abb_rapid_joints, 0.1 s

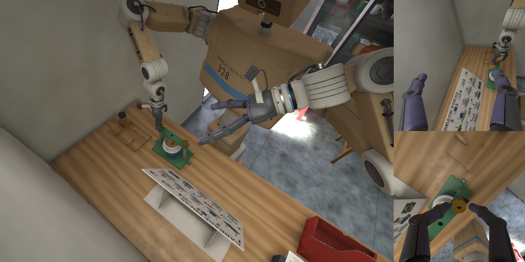R joints 108 18 -127 111 -55 4 -47, 346 -188 184, 0 0 -100, -69 -72 0, 36, tips 0 -26 146, 0 26 146. L joints 105 44 -47 124 -83 6 -159, 406 130 559, 54 -61 -58, -83 -49 -26, 126, tips 0 75 146, 0 -74 147. Torso joints 670. Base. Camera 648 287 902, -46 -37 -81, -71 69 9
T_ROB_R: MoveAbsJ [107.6,18.4,-127.4,111.5,-54.8,4.5,-47.4], vmax, fine, tool0;
T_ROB_R: g_MoveTo 35.9;
T_ROB_R: Set_thumb [0.0,-26.4,145.7];
T_ROB_R: Set_index [0.0,26.1,146.2];
T_ROB_L: MoveAbsJ [104.7,44.4,-47.3,123.7,-82.9,6.2,-158.6], vmax, fine, tool0;
T_ROB_L: g_MoveTo 126.1;
T_ROB_L: Set_thumb [0.0,74.6,146.0];
T_ROB_L: Set_index [0.0,-74.1,146.5];
Set_torso [669.6];
Set_base [0.0,0.0,0.0];

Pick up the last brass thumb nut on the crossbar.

T_ROB_R: MoveAbsJ [107.8,18.4,-127.5,111.7,-54.5,4.4,-77.6], vmax, fine, tool0;
T_ROB_R: g_MoveTo 36.1;
T_ROB_R: Set_thumb [0.0,-25.9,145.7];
T_ROB_R: Set_index [0.0,25.4,146.2];
T_ROB_L: MoveAbsJ [104.8,44.3,-47.3,123.6,-82.9,6.3,-158.6], vmax, fine, tool0;
Set_base [0.1,-0.1,0.0];
